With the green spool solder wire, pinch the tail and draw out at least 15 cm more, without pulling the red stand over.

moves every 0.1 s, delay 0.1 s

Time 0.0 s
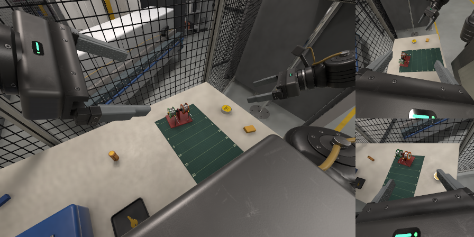C550 R568577349432563538553507584110e645538266 L480533301566553553541534415110e375512262

hold
R500499500 L500499500
R500495500e500496500 L500496500e500496500
R500490500e500490500 L500491500e500491500
R500485500e500485500 L500485500e500485500
R500482499e500481500 L500481499e500481500
R500477499e500479500 L500477499e500478500
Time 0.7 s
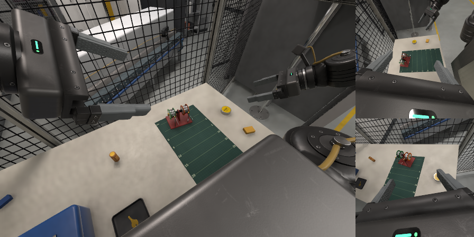C550 R568577349432563538553507584110e645538266 L480533301566553553541534415110e375512261

R499473500e500476500 L500473500e500475499
R499473500e500476500 L500473500e500475499
R500475500e500476500 L499475500e500476499
R500477500e500477500 L499477500e500477500
R500476500e500476500 L500476500e500476500
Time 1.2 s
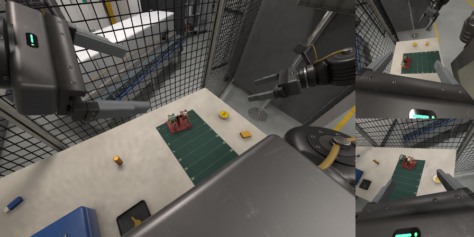C550 R568576349432563538553507584110e645537266 L480531301566553553541534415110e375511261

R500477500e500477500 L500477500e500477500
R500477500e500477500 L500478499e500477500
R500477500e500477500 L500477499e500477500
R499476500e500477500 L500476500e500477500
R500476500e500478500 L500477500e500477500
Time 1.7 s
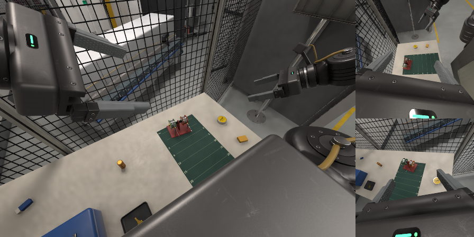C550 R568576349432563538553507584110e645537266 L480531301566553553541534415110e375511261

R500478500e500478500 L500478500e500478500
R500479500e500478500 L500478500e500478500
R500479500e500478500 L500479500e500479500
R500478500e500479500 L500479500e500479500
R500478500e500479500 L500479500e500479500
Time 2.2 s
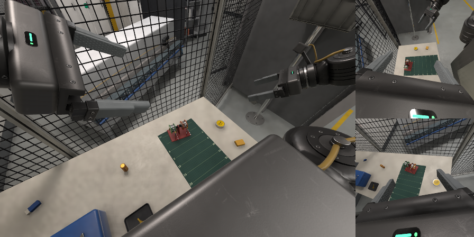C550 R568575349432563538553507584110e645537266 L480531301566553553541534415110e375511261

R500479499e500479500 L499479500e500479500
R500478499e500478500 L500478500e500478500
R500479500e500478500 L500478499e500478500
R499478500e500478500 L500478499e500478500
R500478500e500478500 L500478500e500478500
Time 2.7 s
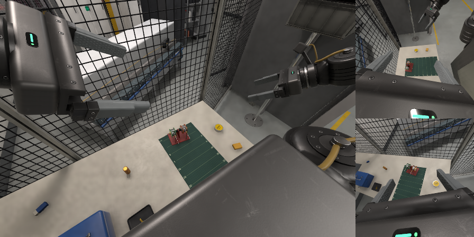C550 R568575349432563538553507584110e645537265 L480531301566553553541534415110e375511261

R500478500e500478500 L499479500e500479500
R500479500e500479500 L500479500e500479500
R499480500e500480500 L500480500e500480500
R500480500e500481500 L500480500e500480500
R500481500e500481500 L500481500e500481501
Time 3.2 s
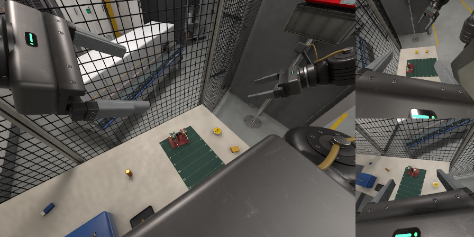C550 R568575349432563538553507584110e645536266 L480531301566553553541534415110e375510261

R500480500e500479500 L500480500e500480501
R499482499e500480500 L500482499e499480501
R500484499e500481500 L499485499e499482501
R500490500e500487500 L499490499e499488501
R500495500
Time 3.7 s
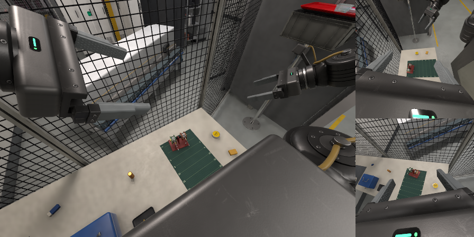C550 R568577349432563538553507584110e645538266 L480533301566553553541534415110e375511261

L500498501
hold
hold
hold
R496512503500501500460
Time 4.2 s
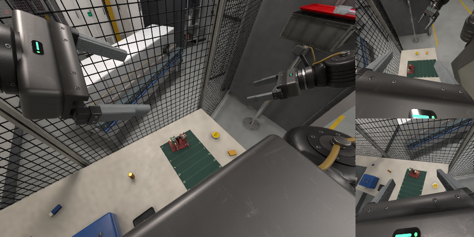C550 R568577349432563538553507584110e645538266 L480533301566553553541534415110e375512261

R492525507500501500460
R487540511499503501460
R484548513498504502460 L500500501
R481553512498506502460
R479553510498507502465
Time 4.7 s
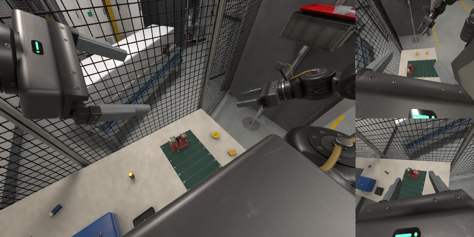C550 R562593353432562539556509582064e646542273 L480533301566553553541534415110e375512262

R476552505498507502500
R474551502498507502500e496520533 Le499500500
R471550498498508503500
R470548496498508503500
R468548493498508502500
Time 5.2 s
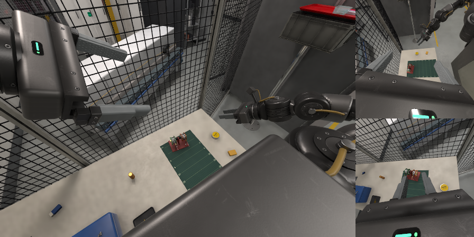C550 R551616355435561545564514575036e644551289 L480533301566553553541534415110e375512262

R467546491498508502500e473511569
R465544487498508502500e460515581
R465543484498509503500e450530581
R464541483498509503500e444553567
R463542480497510503500e447573544
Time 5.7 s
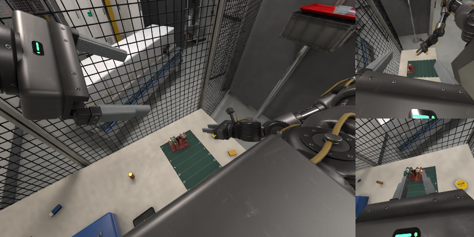C550 R534640350438560551573520565036e630559322 L480533301566553553541534415110e375512261

R463541479497511503500e449584523
R464539478497511504500e451586505
R463540479497512504500e454585489
R463542480497512504500e460581473
R465543484497513504500e467572462
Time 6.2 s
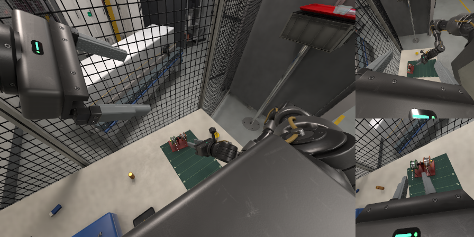C550 R517657341443560557581527552036e606595333 L480533301566553553541534415110e375512261

R468544486497512504500e472563457
R476536491497510503500e479545462
R484527494498507502500e486530471
R492514498499504502500e493515483
R497506499500502501500
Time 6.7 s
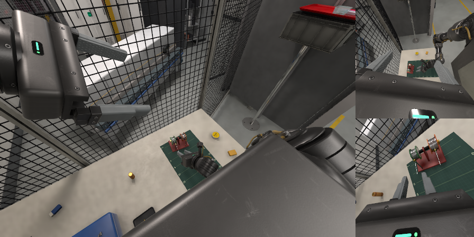C550 R503677335451560563587534535036e593622316 L480533301566553553541534415110e375512262

hold
R500500500
hold
R498502505
R494507513
R489512521500500500488
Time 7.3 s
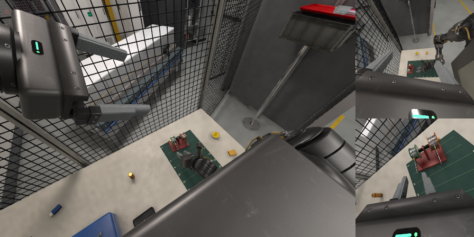C550 R503678335451560564587534535036e593623314 L480533301566553553541534415110e375512262

R485516525
R485515524
R489511518
R493507511
hold
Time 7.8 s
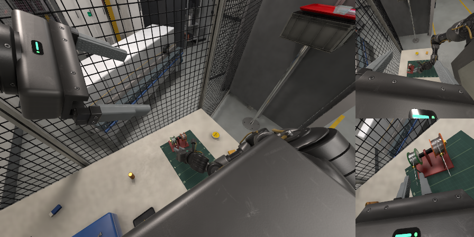C550 R497684345451559564587534535024e588622320 L480533301566553553541534415110e375512261

hold
hold
R500500500499500500476
hold
hold
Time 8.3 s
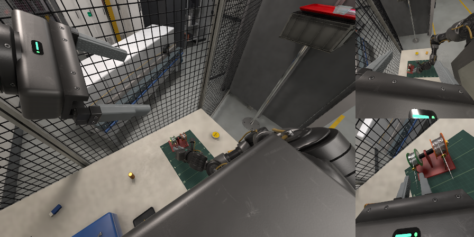C550 R496685347451560564587535534024e587622321 L480533301566553553541534415110e375512261

hold
hold
hold
R501499498
R502499495
R504500489
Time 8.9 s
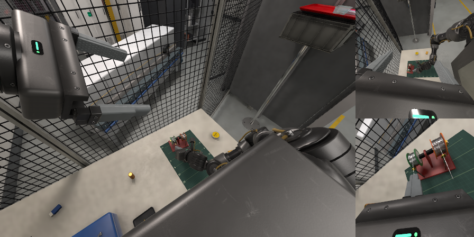C550 R496685347451560564587535534000e588622321 L480533301566553553541534415110e375512262

R507500482500499499500e502503493
R510500475
R512500470499499499500
R514501465
R515500461498500500500
